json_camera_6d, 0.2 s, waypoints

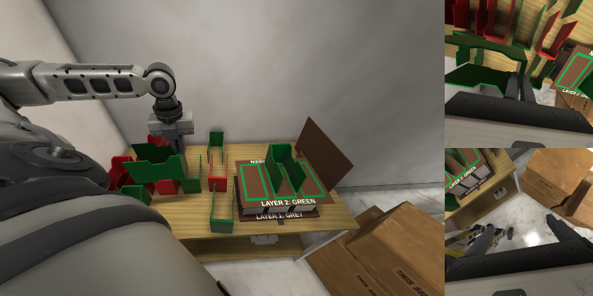R 425 257 65, 11 42 90, 96 20 -21, 110. L -135 6 464, -1 73 68, 99 -8 10, 8. Base. Head 38 43. Camera 637, 0 -73 -68
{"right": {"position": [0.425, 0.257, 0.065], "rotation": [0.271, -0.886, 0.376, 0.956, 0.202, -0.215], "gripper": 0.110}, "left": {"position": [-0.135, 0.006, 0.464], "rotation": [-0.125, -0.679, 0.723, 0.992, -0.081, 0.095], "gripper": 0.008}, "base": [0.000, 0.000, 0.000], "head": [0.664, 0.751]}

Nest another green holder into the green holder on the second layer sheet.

{"right": {"position": [0.425, 0.257, 0.065], "rotation": [0.279, -0.884, 0.375, 0.953, 0.207, -0.222], "gripper": 0.110}, "left": {"position": [-0.025, -0.002, 0.443], "rotation": [0.333, -0.645, 0.688, 0.943, 0.227, -0.244], "gripper": 0.000}, "base": [0.000, 0.000, -0.001], "head": [0.658, 0.750]}
